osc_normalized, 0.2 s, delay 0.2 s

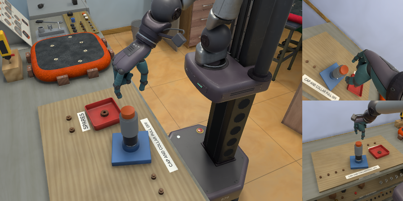R 469 227 1049, 3 1 -100, 98 19 3, 35, tips 15 12 124, 16 81 126, 7 43 74, -10 40 66, -22 40 59. Camera 596 759 1478, -25 -72 -65, -94 34 0

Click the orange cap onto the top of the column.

[-0.004, -0.003, 0.003, 0.000, 0.000, 0.000, 0.27, 0.000, 0.000, 0.000, 0.000, 0.000, 0.000, 0.000, 0.000, 0.000, 0.000, 0.000, 0.000, 0.000, 0.000, 0.000]
